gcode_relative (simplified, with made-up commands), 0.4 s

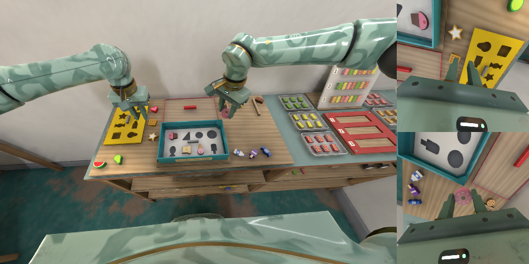R 499 -136 111, 0 0 -100, 78 62 0, 39. L 511 193 98, -1 0 -100, 0 100 0, 22. Base. Camera 158 -5 488, 56 -4 -83, -7 -100 0

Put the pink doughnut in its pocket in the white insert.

T1 G91 G1 X-40.3 Y44.8 Z-37.5 A0.1 B0.0 C11.1 S33.8
T2 G91 G1 X36.8 Y73.2 Z-28.9
